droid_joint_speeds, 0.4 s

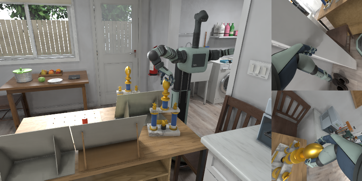R joints 127 52 7 35 -22 -83 -71, 525 -533 1155, 0 0 -100, 63 78 0, 49, tips 13 5 105, 20 67 105, 5 67 106, -8 34 55. L joints 98 132 100 136 72 -27 -117, 219 400 1048, 0 1 -100, -77 64 0, 81, tips 13 10 103, 18 -89 104, 3 -90 105, -11 -90 102. Torso joints 811. Base. Camera 1507 -1069 1507, -89 29 -34, 31 95 1

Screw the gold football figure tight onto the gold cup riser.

[0.89, -0.28, -0.98, 1.15, 0.34, 1.24, 0.58, 0.63, 0.004, 0.071, -0.010, -0.002, -0.031, -0.005, 0.000, -0.023, -0.009, 0.000, 0.001, -0.008, 0.00, -0.02, -0.01, -0.01, 0.00, 0.01, 0.00, 0.00, 0.000, 0.000, 0.000, 0.000, 0.000, 0.000, 0.000, 0.000, 0.000, 0.000, 0.000, 0.000, 0.000, 0.000, 0.000, 0.000]
